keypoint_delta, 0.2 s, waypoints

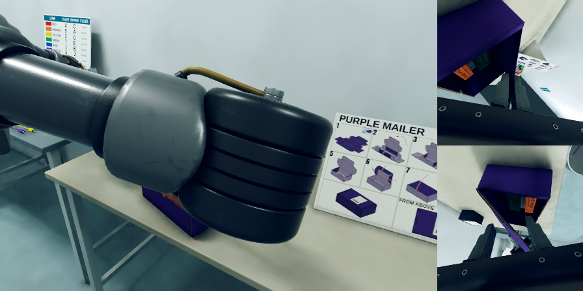R 3 402 598, -31 69 65, -62 37 -69, 52. L -153 430 790, 90 41 -15, 43 -79 44, 7. Base. Camera 567, 1 45 89, 100 -2 0

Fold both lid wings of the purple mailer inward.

R496437517506522487498512478 L498501500499502499504495503
